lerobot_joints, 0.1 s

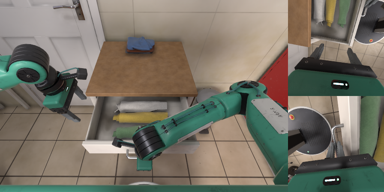R joints 69 17 -102 132 55 -88 27, 300 10 723, 10 10 -99, 100 0 10, 10. L joints 80 65 -74 136 90 -86 -20, 419 230 896, 9 -18 -98, -100 0 -10, 80. Torso joints 520. Base. Head 0 50. Camera 130 1 1306, 64 0 -77, 0 -100 0
{"right_j1.pos": 68.8, "right_j2.pos": 17.1, "right_j3.pos": -102.3, "right_j4.pos": 132.2, "right_j5.pos": 54.9, "right_j6.pos": -88.0, "right_j7.pos": 26.8, "right_grip.pos": 9, "left_j1.pos": 80.0, "left_j2.pos": 65.0, "left_j3.pos": -74.5, "left_j4.pos": 135.9, "left_j5.pos": 89.9, "left_j6.pos": -86.1, "left_j7.pos": -20.2, "left_grip.pos": 73, "t1.pos": 520.0, "forward.pos": 0.0, "left.pos": 0.0, "turn_left.pos": 0.0, "pan.pos": 0.0, "tilt.pos": 50.0}

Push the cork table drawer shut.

{"right_j1.pos": 70.0, "right_j2.pos": 18.0, "right_j3.pos": -102.0, "right_j4.pos": 130.4, "right_j5.pos": 54.0, "right_j6.pos": -87.4, "right_j7.pos": 24.8, "right_grip.pos": 7, "left_j1.pos": 80.0, "left_j2.pos": 65.0, "left_j3.pos": -74.5, "left_j4.pos": 135.9, "left_j5.pos": 89.9, "left_j6.pos": -86.1, "left_j7.pos": -20.2, "left_grip.pos": 73, "t1.pos": 520.0, "forward.pos": 0.2, "left.pos": 0.0, "turn_left.pos": 0.0, "pan.pos": 0.0, "tilt.pos": 50.0}
